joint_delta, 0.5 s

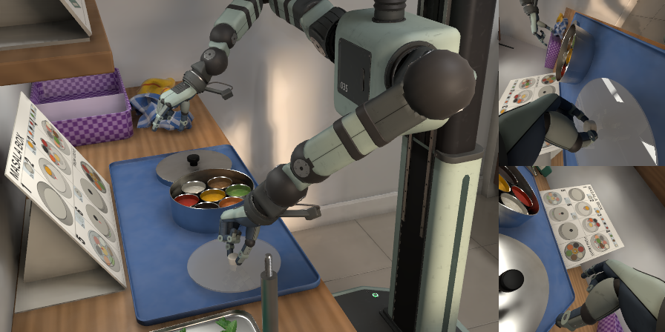R joints 148 69 14 129 16 26 -79, 490 -281 110, 33 -6 -94, 87 39 28, 48, tips 12 -2 104, 13 80 105, 5 36 62, -8 34 56. L joints 127 53 24 120 9 3 -114, 468 207 39, 32 10 -94, -30 95 0, 8, tips 13 -23 104, 14 -52 105, 6 -37 54, -8 -34 48. Torso joints 642. Base. Camera 690 1056 655, -26 -86 -44, -95 31 -4

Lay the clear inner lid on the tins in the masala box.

R498498501499500499501500t500501500i499500500m500500500r500501500 L575430565562566519645492t501486496i502512496m500499499r500498498 B500500500
